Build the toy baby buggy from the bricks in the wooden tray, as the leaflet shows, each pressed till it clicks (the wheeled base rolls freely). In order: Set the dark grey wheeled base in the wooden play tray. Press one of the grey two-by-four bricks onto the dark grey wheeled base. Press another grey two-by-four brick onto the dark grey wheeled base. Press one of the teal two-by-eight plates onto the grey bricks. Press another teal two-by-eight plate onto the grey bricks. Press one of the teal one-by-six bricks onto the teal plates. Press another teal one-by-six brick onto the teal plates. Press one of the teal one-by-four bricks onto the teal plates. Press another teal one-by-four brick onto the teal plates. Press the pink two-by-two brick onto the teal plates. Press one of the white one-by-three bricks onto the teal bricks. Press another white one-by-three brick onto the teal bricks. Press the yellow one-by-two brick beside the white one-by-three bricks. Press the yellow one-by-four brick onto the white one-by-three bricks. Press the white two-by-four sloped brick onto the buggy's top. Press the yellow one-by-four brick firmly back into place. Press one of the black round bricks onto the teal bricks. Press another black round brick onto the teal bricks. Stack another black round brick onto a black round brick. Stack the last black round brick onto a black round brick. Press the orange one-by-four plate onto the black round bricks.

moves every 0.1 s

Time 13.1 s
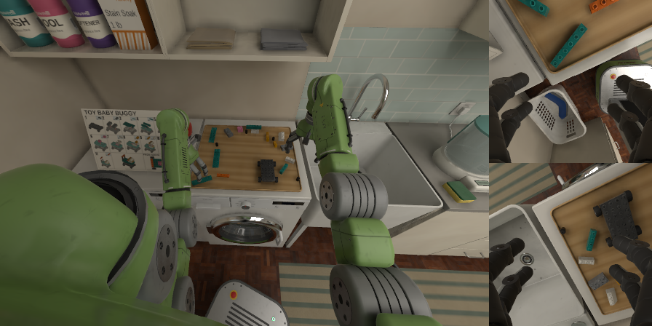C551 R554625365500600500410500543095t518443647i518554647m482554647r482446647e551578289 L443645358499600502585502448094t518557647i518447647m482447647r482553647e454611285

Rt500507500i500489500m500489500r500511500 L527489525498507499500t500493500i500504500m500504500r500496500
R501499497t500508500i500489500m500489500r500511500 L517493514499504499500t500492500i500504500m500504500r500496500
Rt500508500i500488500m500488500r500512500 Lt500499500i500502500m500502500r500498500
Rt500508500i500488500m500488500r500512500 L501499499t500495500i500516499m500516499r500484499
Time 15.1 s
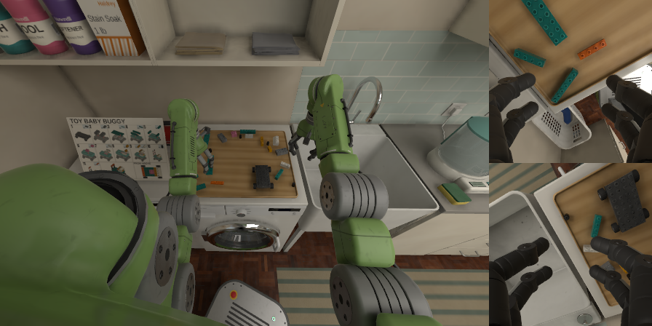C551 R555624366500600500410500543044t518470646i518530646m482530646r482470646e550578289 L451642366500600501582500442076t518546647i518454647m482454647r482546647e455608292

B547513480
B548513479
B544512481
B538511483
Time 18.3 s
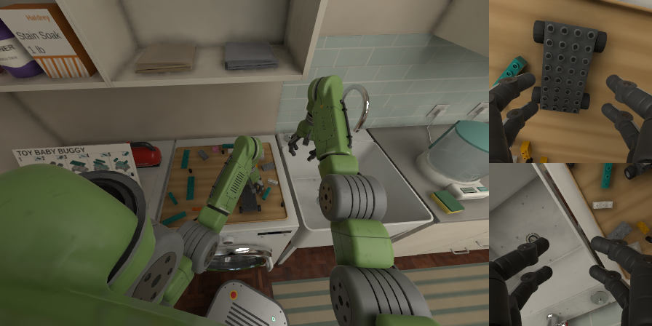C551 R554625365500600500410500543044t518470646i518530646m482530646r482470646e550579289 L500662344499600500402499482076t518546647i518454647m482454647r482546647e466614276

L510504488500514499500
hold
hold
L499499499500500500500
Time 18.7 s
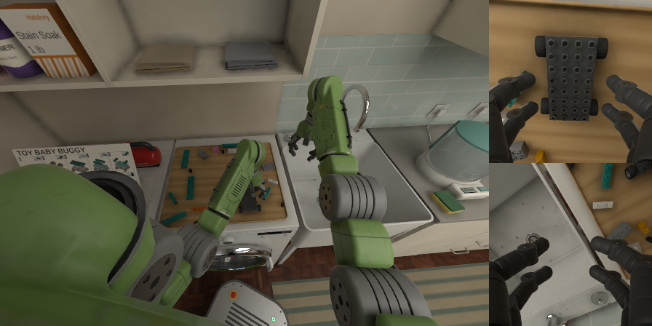C551 R554626365500600500410500543044t518470646i518530646m482530646r482470646e550579289 L502663342500600500401500489076t518546647i518454647m482454647r482546647e466615274

hold
hold
L500507501
L500514502
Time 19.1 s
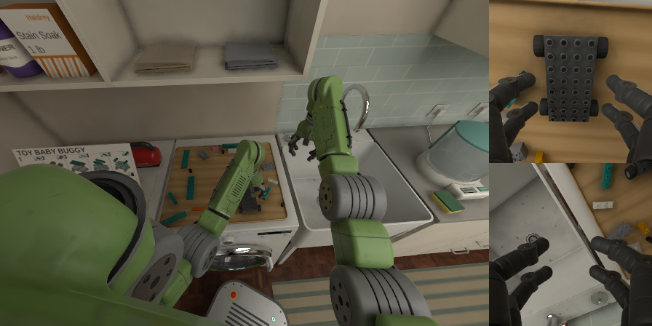C551 R554625365500600500410500543044t518470646i518530646m482530646r482470646e550579289 L502665343500600500401500490076t518546647i518454647m482454647r482546647e466615275

L500518501
L500518500
L501514499
L500508499
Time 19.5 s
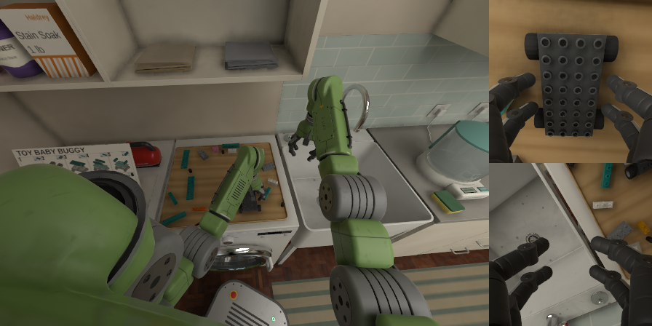C551 R554626365500600500410500543044t518470646i518530646m482530646r482470646e550579289 L502672343500600500401500490076t518546647i518454647m482454647r482546647e466618274

L500503498
hold
hold
L500500499t500497500i500503500m500503500r500497500
Lt500495500i500505500m500505500r500495500
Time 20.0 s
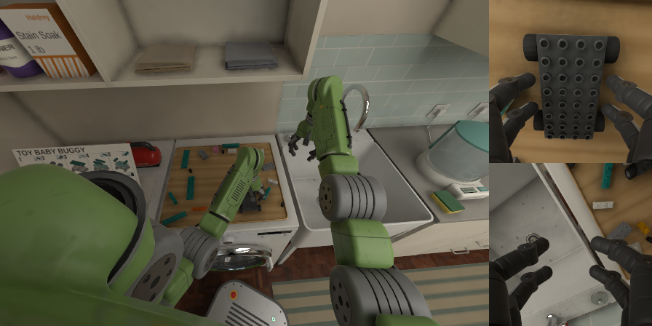C551 R554625365500600500410500543044t518470646i518530646m482530646r482470646e550579289 L502672343500600500401500490075t518545647i518454647m482454647r482545647e466619274

Li500505500m500505500
Lt500495500i500505500m500505500r500495500
Lt500495500i500505500m500505500r500495500
Lt500495500i500505500m500505500r500495500
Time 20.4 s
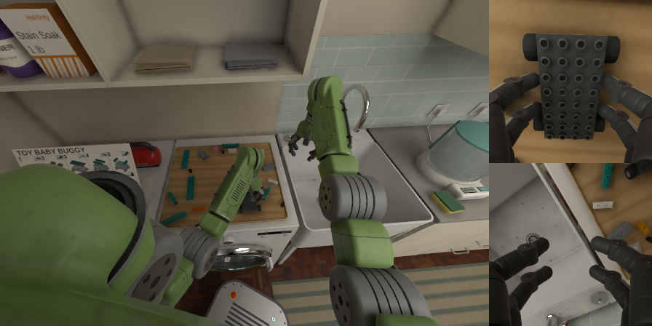C551 R554625365500600500410500543044t518470646i518530646m482530646r482470646e550579289 L502673343500600500401500490063t518539647i518460647m482460647r482540647e466619274

Lt500495500i500505500m500505500r500495500
Lt500499500i500502500m500502500r500498500
Lt500487498i500519497m500519497r500482497
Lt500475494i500535490m500535490r500465490
Lt500467489i500546482m500546482r500455482
hold
Lr500456483
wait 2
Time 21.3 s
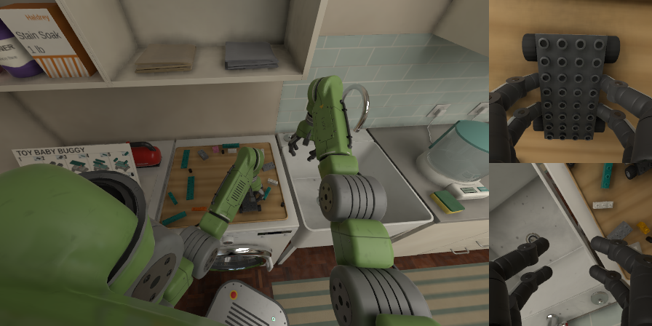C551 R554625365500600500410500543044t518470646i518530646m482530646r482470646e550579289 L502673343500600500401500490057t518536646i518463646m482463646r482536646e466619274

L498487501
L495477505500502500500
L487476513500514500500
L478483521500528500500
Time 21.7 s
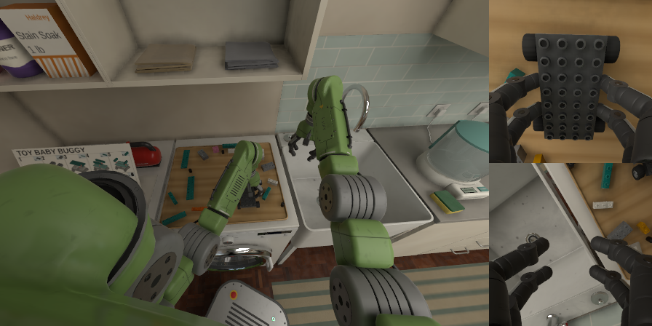C551 R554625365500600500410500543044t518470646i518530646m482530646r482470646e550579289 L500667345500600500400500493057t518536646i518463646m482463646r482536646e466616276

L468491530500539500500
L463498536500544500500
L461505538500546500500
L463509536500544500500
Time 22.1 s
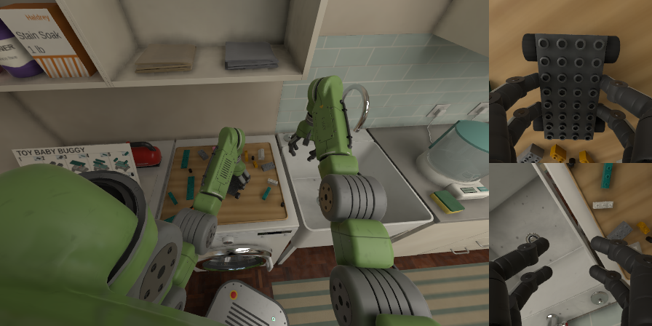C551 R554626365500600500410500543044t518470646i518530646m482530646r482470646e550579289 L485665360501600499416501554057t518536646i518463646m482463646r482536646e465611286

L470512528501536500500
L478513520502526500500
L488512511501514501500
L495509504
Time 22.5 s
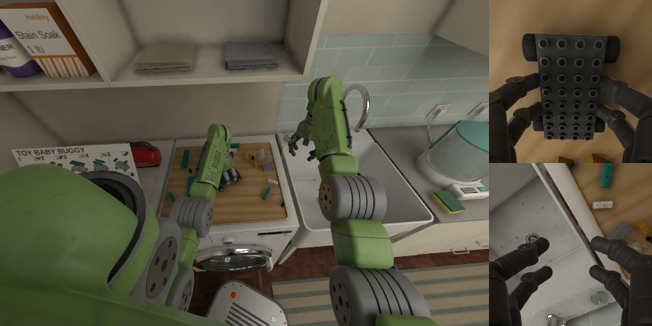C551 R554626365500600500410500543044t518470646i518530646m482530646r482470646e551579289 L475671369501600499443501582057t518536646i518463646m482463646r482536646e463610293

L499506500
L500504499
L500502499501500500500
hold
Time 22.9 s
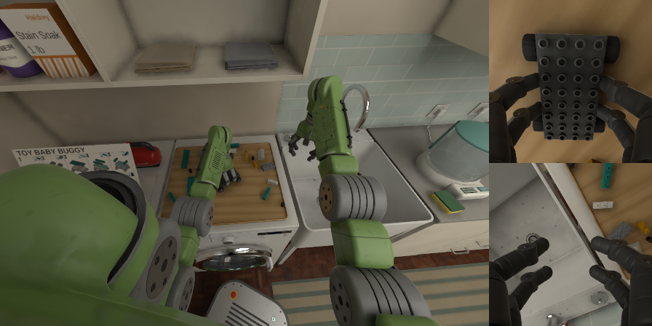C551 R554625365500600500410500543044t518470646i518530646m482530646r482470646e550579289 L474673370500600499444500583057t518535646i518463646m482463646r482536646e463611294

L500500499
hold
Lt500476493i500535489m500535489r500466489
Lt500492498i500513498m500513498r500488498
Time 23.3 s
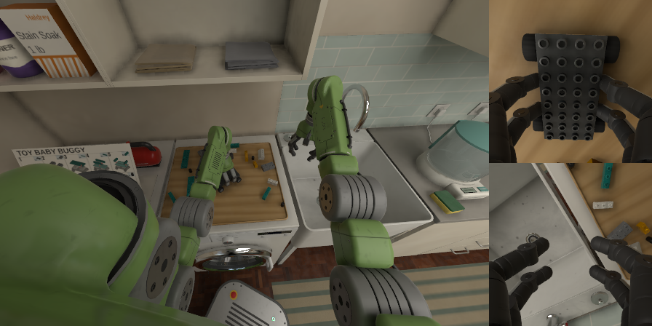C551 R554625365500600500410500543044t518470646i518530646m482530646r482470646e550579289 L474673370500600500444500583057t518536646i518463646m482463646r482536646e463611294

Lt500501500i500500501m500500501r500501500
Lt500501500i500499500m500499500r500501500
Lt500502500i500499500m500499500r500501500
Lt500502500i500499500m500499500r500502500
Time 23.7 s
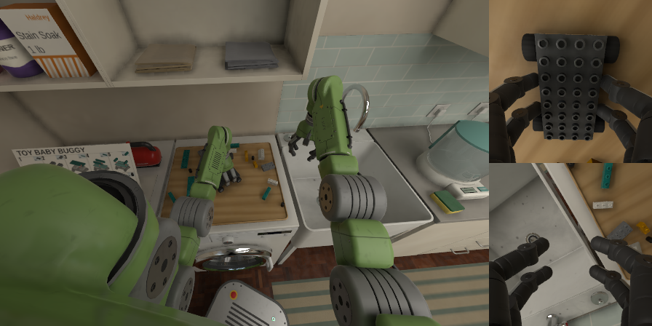C551 R554625365500600500410500543044t518470646i518530646m482530646r482470646e550579289 L474673370500600500444500583062t518538646i518460647m482460647r482538646e463611294

Lt500506500i500496500m500496500r500506500
Lt500506500i500494500m500494500r500507500
Lr500505500
Li500498500m500498500
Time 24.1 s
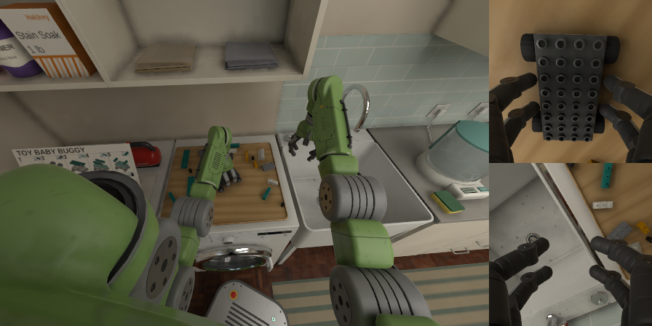C551 R554625365500600500410500543044t518470646i518530646m482530646r482470646e550579289 L474673370500600500444500583073t518544646i518455647m482455647r482544646e463611293

L501497498t500497501i500503500m500503500r500497501
L501486500t500491500i500509500m500509500r500491500
L502473503502500500500t500488500i500512500m500512500r500488500
L505459511508500498500t500489500i500512500m500512500r500489500
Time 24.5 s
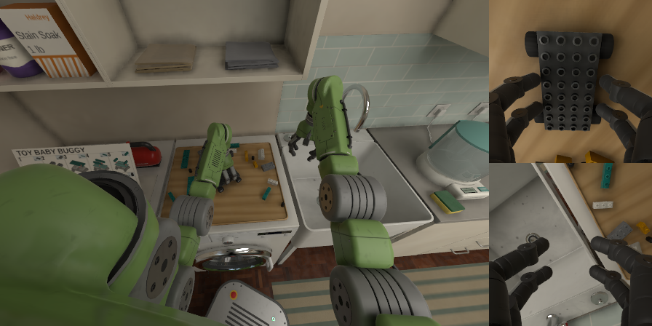C551 R554626365500600500410500543044t518470646i518530646m482530646r482470646e550579289 L475668371500600501444500583059t518536647i518462647m482462647r482537647e463609294

L509450520515501497500t500496499i500506499m500506499r500494499
L513449528521502497500t500486497i500521495m500521495r500479495
L515453532524502497500t500499500i500502500m500502500r500499500
L513463529521501497500t500491499i500512498m500512498r500488498
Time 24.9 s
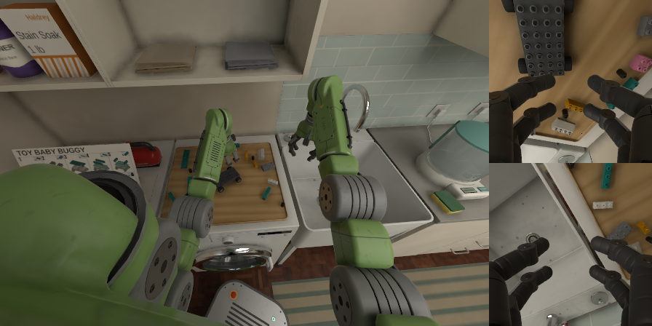C551 R554625365500600500410500543044t518470646i518530646m482530646r482470646e550579289 L480647383505596528445480581032t518525645i518477645m482477645r482522644e464608292

L509474522516501497500t500505501i500493502m500493502r500508502
L505487512509500498500t500504501
L502495503504500499500
hold
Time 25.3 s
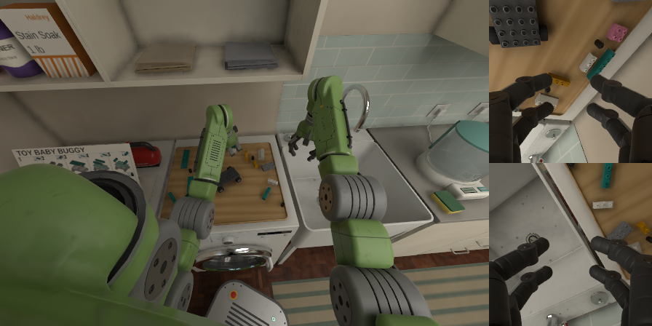C551 R554626365500600500410500543044t518470646i518530646m482530646r482470646e550579289 L482641390508591541444469577042t518529646i518472646m482472646r482529646e464609291

hold
hold
hold
R501502498e501501502 L501502499e501502503
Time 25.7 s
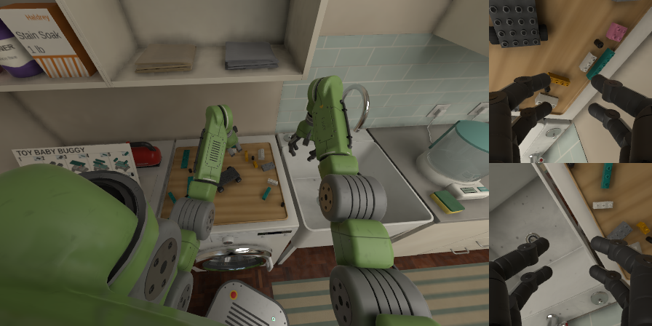C551 R554625365500600500410500543044t518470646i518530646m482530646r482470646e550579289 L482641390508591542445469577043t518529647i518471646m482471646r482530646e464609291

R501508498e501507502 L501508499e501508503
R500517498e501515501 L500516498e500514501
R500520498e500518501 L500519498e500517500
R500518498e500517501 L500518499e500517501
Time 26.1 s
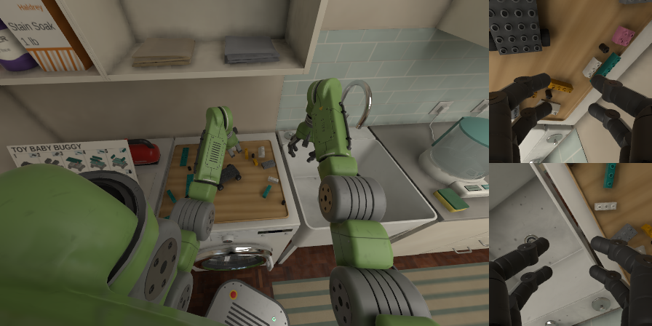C551 R554627365500600500410500543044t518470646i518530646m482530646r482470646e550579289 L482642390508591542445469577043t518529647i518471646m482471646r482530646e464609291

R501514498e501515502 L501515499e501516502
R501514498e501515502 L501514498e501515502
R501514498e501514502 L500514498e501515502
R500513498e500513502 L500513498e501515503
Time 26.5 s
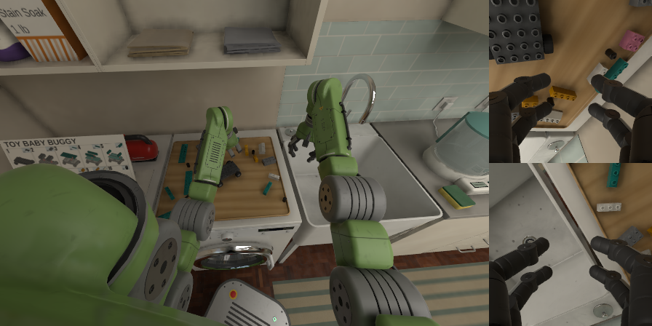C551 R554627365500600500410500543044t518470646i518530646m482530646r482470646e550579289 L482642390508591542445469577043t518529647i518471646m482471646r482530646e464609291

Re501510503 Le501512504
hold
hold
R501500498
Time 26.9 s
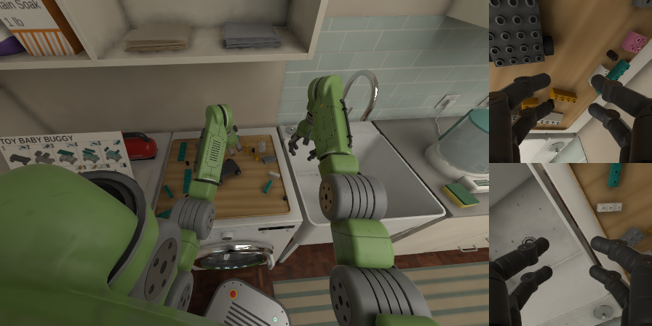C551 R554625365500600500410500543044t518470646i518530646m482530646r482470646e550578289 L482640390508591542445469577043t518529647i518471646m482471646r482530646e464609291

hold
L500500499500499500500
L493501503497492497500
R500499498 L485501507494484494500
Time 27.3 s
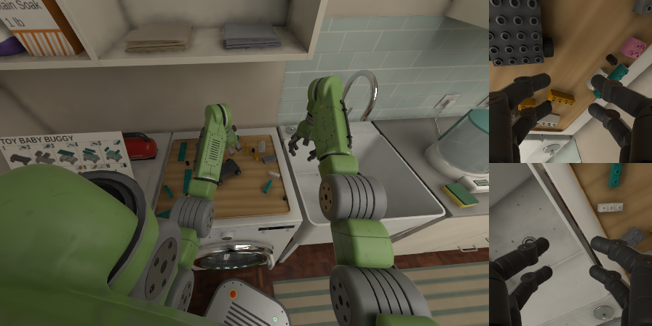C551 R554626365500600500410500543044t518470646i518530646m482530646r482470646e550579289 L480641391507592539438473574043t518529647i518471646m482471646r482530646e464609293

L474502512490472491500
L467503516488463489500
L462504519487458488500
L460505520486456490500
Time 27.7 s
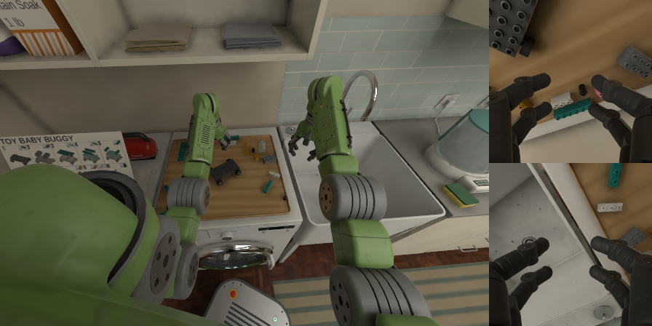C551 R554625365500600500410500543044t518470646i518530646m482530646r482470646e550579289 L468643397505596528409493541043t518529647i518471646m482471646r482530646e460604305

L460507520486455492500
L461508519487454494500
L461509519488454496500
L463509518489456498500
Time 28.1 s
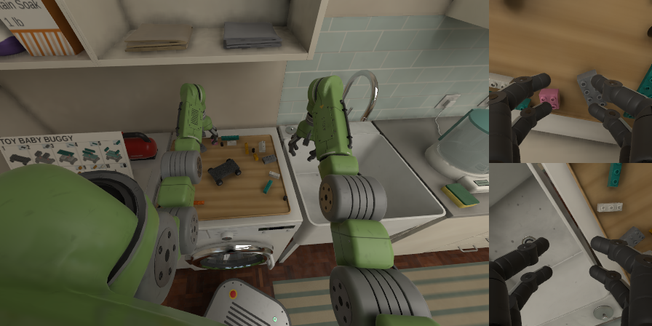C551 R554625365500600500410500543044t518470646i518530646m482530646r482470646e550579289 L449648406502600507405504468043t518529647i518471646m482471646r482530646e454595322

L469507515492463500500
L477505511494473501500
L488502505497485501500
hold
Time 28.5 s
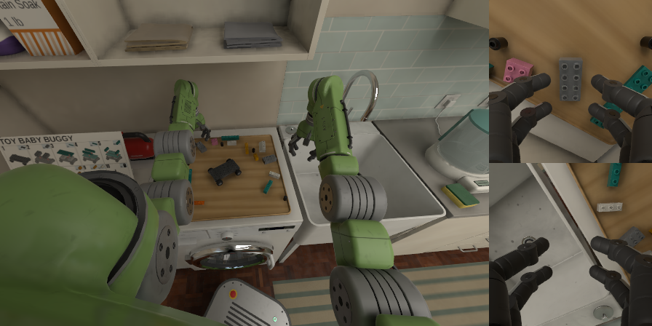C551 R555626365500600500410500543044t518470646i518530646m482530646r482470646e551579288 L441650410500600499421500439043t518530647i518471646m482471646r482530646e449587333

L501499498501499501500
hold
hold
L500507498
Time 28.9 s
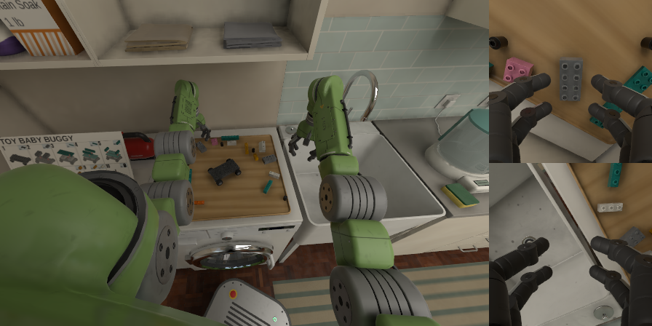C551 R554625365500600500410500543044t518470646i518530646m482530646r482470646e551579289 L441650410500600500421500438043t518530647i518471646m482471646r482530646e449587333

L499515499501501499500
L499520498
L500519498
L501515498
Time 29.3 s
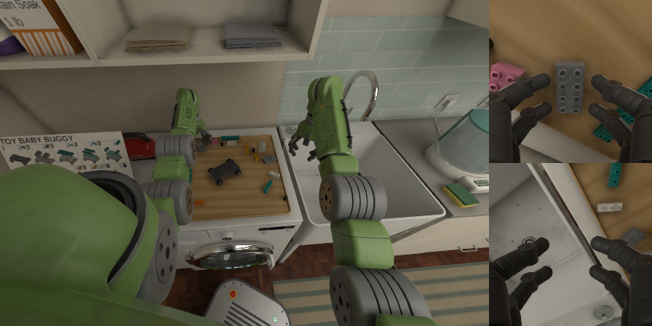C551 R554625365500600500410500543044t518470646i518530646m482530646r482470646e551579289 L441659410501600500421501439043t518530647i518471646m482471646r482530646e449590333

L501508498
L501503497
hold
L500499498
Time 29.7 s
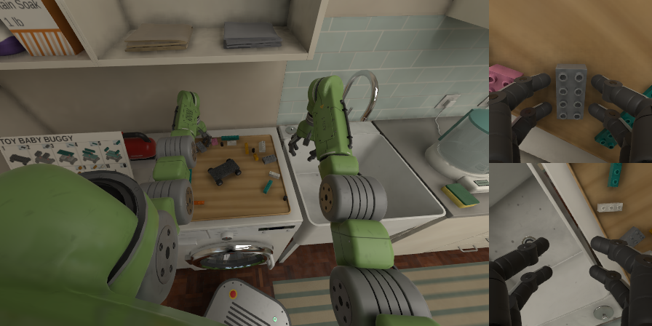C551 R554625365500600500410500543044t518470646i518530646m482530646r482470646e551579289 L441660410501600500421501439043t518530647i518471646m482471646r482530646e449592333

Lt500497500i500503500m500503500r500498500
Lt500495500i500505500m500505500r500496500
Lt500495500r500496500
Lt500495500i500505500m500505500r500496500
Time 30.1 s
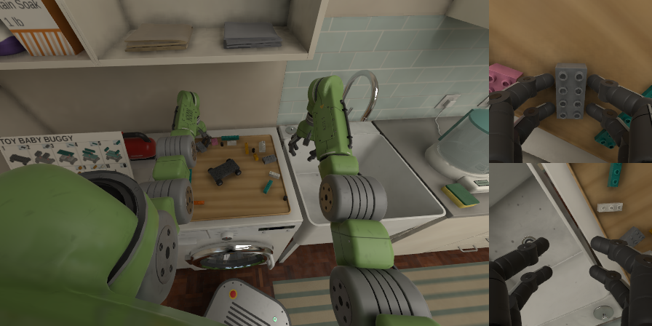C551 R554625365500600500410500543044t518470646i518530646m482530646r482470646e551579289 L441661410501600500421501439034t518525647i518475646m482475646r482526646e449591333

Lt500495500i500505500m500505500r500496500
Lt500495500i500505500m500505500r500496500
Lt500501500i500499500m500505500r500496500
Lt500501500i500499500m500499500r500499500
Lt500488496i500517494m500516494r500485495
Lt500476490i500533485m500531485r500469486
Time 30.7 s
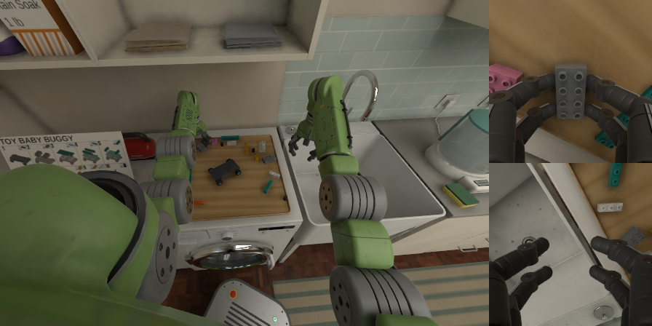C551 R554625365500600500410500543044t518470646i518530646m482530646r482470646e551579289 L441661410501600500421501439027t518521646i518479646m482479646r482522646e449591333

Lt500469484i500542476m500542476r500459477
Li500541477
Lt500471485m500540477r500461478
hold
Lt500471486r500461479
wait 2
L501498497
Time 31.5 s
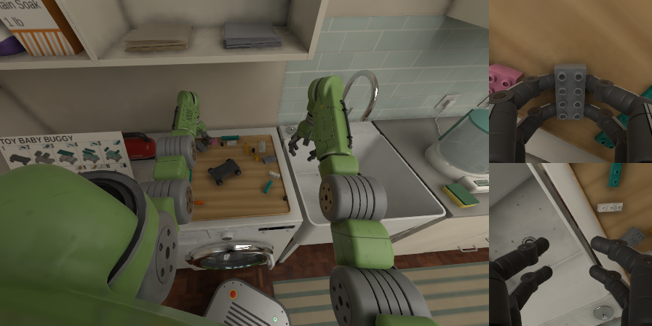C551 R554625365500600500410500543044t518470646i518530646m482530646r482470646e551579289 L441661410501600500421501439025t519520646i518479646m482480646r482521645e449591333

L501498496
hold
hold
hold
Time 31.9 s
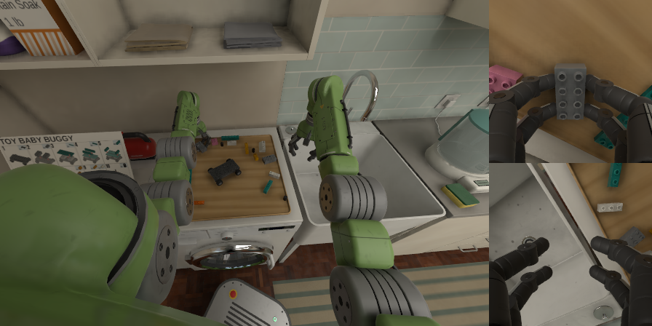C551 R554625365500600500410500543044t518470646i518530646m482530646r482470646e551579289 L441660410501600500421501439025t519520646i518479646m482480646r482521645e449592332

L502487496
L506476492
L518470482500501500500
L530471471500502500500
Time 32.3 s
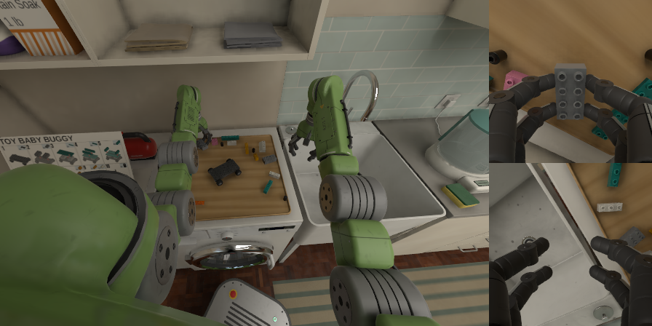C551 R555625365500600500410500543044t518470646i518530646m482530646r482470646e551579288 L446652405501600501420501439025t519520646i518479646m482480646r482521645e451593329

L540477463499503500500
L544483459499503500500
L545489458499503500500
L545493458499503500500
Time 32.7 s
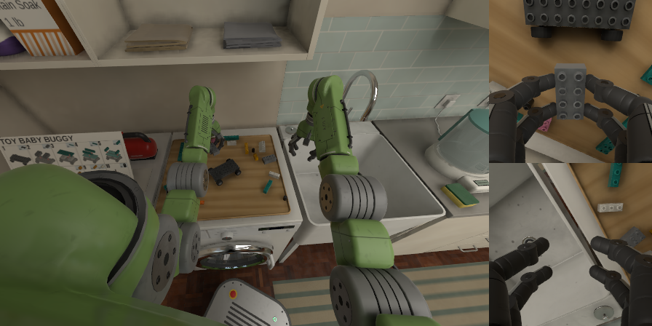C551 R554625365500600500410500543044t518470646i518530646m482530646r482470646e550579289 L463645390500600502418501443025t519520646i518479646m482480646r482521645e459600315

L544497459
L541500462498502499500
L532505470498502499500
L523509478499502500500
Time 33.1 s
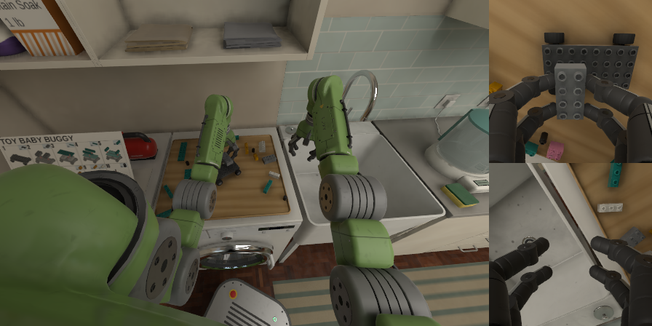C551 R554625365500600500410500543044t518470646i518530646m482530646r482470646e550579289 L477645377501600501417501445025t519520646i518479646m482480646r482521645e465604303

L513511487
L506510494
L502506498
hold
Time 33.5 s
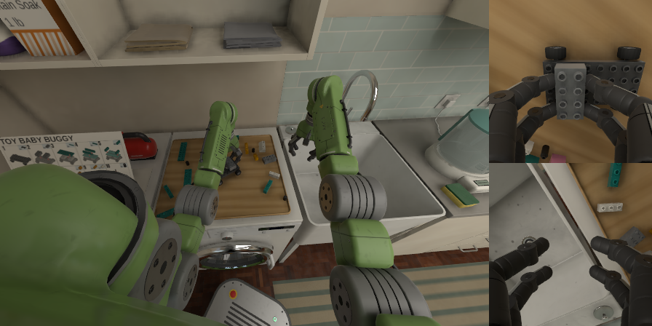C551 R554625365500600500410500543044t518470646i518530646m482530646r482470646e550579289 L480650374500600500416500446025t519520646i518479646m482480646r482521645e466607300

hold
hold
L501502500
L501505501
L501506500
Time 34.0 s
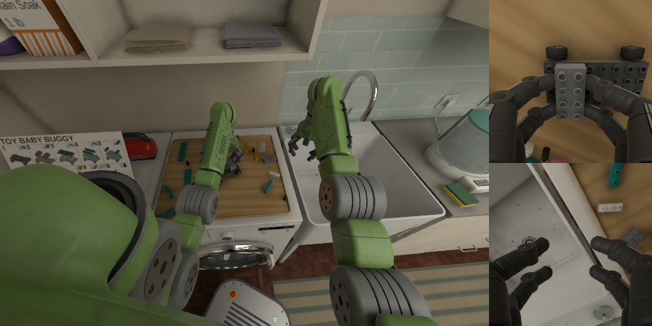C551 R554625365500600500410500543044t518470646i518530646m482530646r482470646e550579289 L480651375501600500416500446025t519520646i518479646m482480646r482521645e466608301

L501504499
L501502498
L500500498
hold
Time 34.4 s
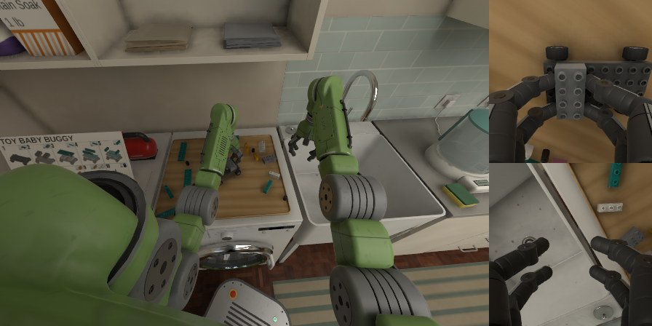C551 R554625365500600500410500543044t518470646i518530646m482530646r482470646e550579289 L480652375501600500416501446025t519520646i518479646m482480646r482521645e466609301

hold
hold
L501503499
L501506499
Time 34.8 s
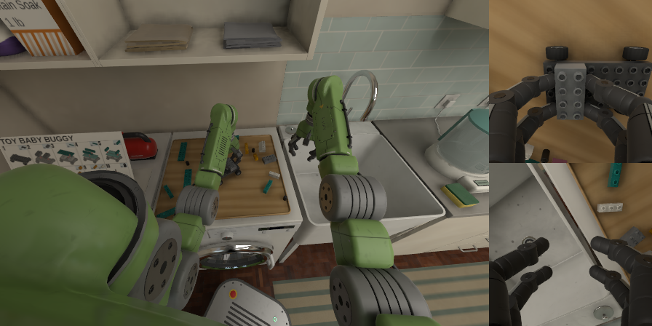C551 R554625365500600500410500543044t518470646i518530646m482530646r482470646e550579289 L481652375501600500416501446025t519520646i518479646m482480646r482521645e466609301

L500509498
L499512498
L499515498
L500516498
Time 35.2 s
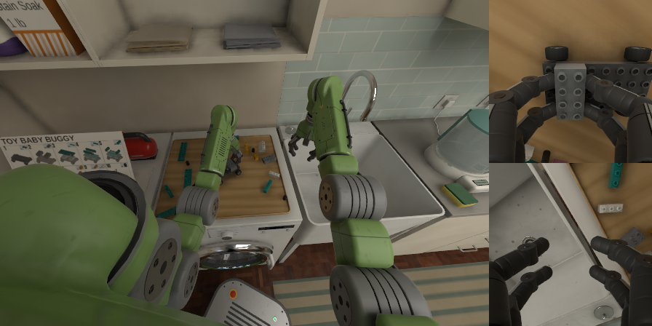C551 R554625365500600500410500543044t518470646i518530646m482530646r482470646e550579290 L481653376501600501416501446025t519520645i518479646m482480645r482520645e466610302

L499515498
L499515497
hold
hold
